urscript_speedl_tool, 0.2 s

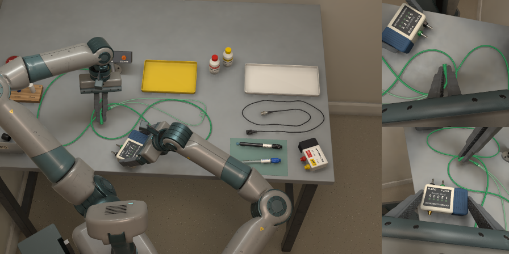R -207 1607 900, -58 76 30, 46 0 89, 116. L -319 1594 1009, -10 94 -32, -97 -16 -19, 9. Camera 1634, -1 85 52, 100 1 0

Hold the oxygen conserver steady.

speedl(in_tool([0.000, 0.007, 0.001, -0.14, 0.01, 0.13]), a=5) # right
rq_move(45) # right
speedl(in_tool([0.046, 0.012, 0.028, 0.13, 0.12, -0.68]), a=5) # left
rq_move(255) # left
